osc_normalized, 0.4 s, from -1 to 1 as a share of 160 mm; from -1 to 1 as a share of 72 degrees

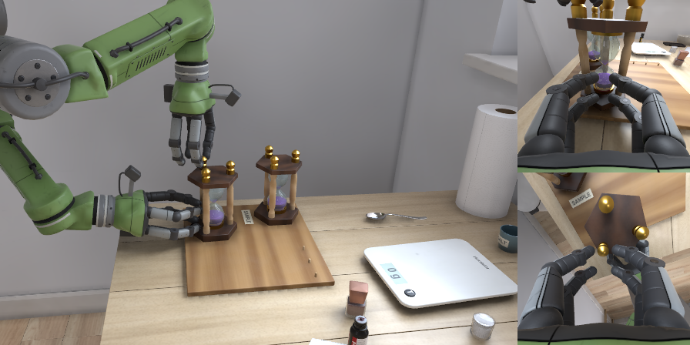R 441 123 157, 0 0 -100, -38 -93 0, 24, tips 18 -20 146, 18 20 147, -18 19 147, -18 -19 147. L 437 86 49, 98 11 -16, 11 -99 1, 13, tips 18 15 146, 18 -15 146, -18 -15 147, -18 15 147. Base. Camera 414 -733 506, 16 90 -41, 99 -16 4

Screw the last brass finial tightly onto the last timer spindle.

[0.000, -0.075, 0.002, -0.006, 0.001, 0.525, 0.76, 0.000, 0.024, 0.000, 0.000, -0.033, 0.000, 0.000, -0.033, -0.003, 0.000, 0.031, 0.005, 0.000, 0.000, 0.000, 0.000, 0.000, 0.000, 0.78, 0.000, 0.000, 0.000, 0.000, 0.000, 0.000, 0.000, 0.000, 0.000, 0.000, 0.000, 0.000, 0.000, 0.000, 0.000]
